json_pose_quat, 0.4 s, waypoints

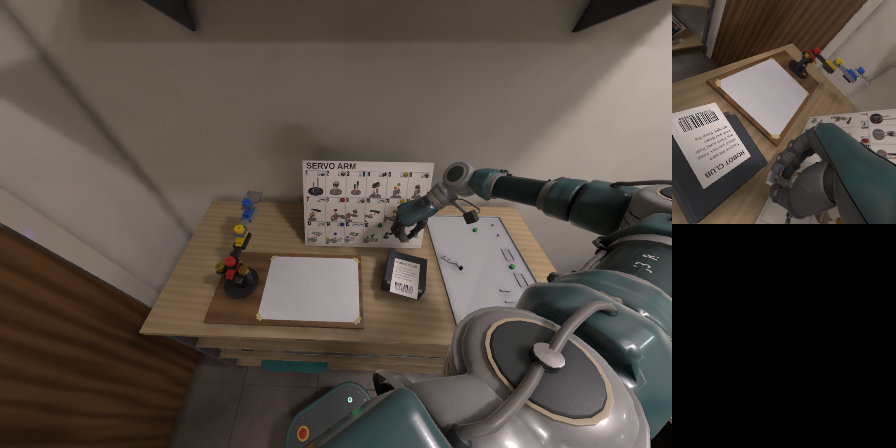R 375 -427 135, -1 1 -100, 37 93 0, 9, tips 15 33 124, 23 57 126, 6 58 125, -10 43 56, -22 42 51. Base. Head -29 50. Camera 118 -44 685, 56 -31 -77, -49 -87 0
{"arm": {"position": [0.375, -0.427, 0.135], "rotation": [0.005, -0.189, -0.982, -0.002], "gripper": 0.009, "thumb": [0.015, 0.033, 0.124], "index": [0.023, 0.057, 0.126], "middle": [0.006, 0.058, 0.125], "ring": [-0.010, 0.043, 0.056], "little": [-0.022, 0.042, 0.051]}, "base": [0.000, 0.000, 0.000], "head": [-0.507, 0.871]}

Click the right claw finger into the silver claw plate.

{"arm": {"position": [0.473, -0.326, 0.178], "rotation": [0.015, -0.229, -0.973, -0.009], "gripper": 0.000, "thumb": [0.015, 0.045, 0.121], "index": [0.023, 0.051, 0.123], "middle": [0.006, 0.053, 0.123]}, "head": [-0.506, 0.872]}
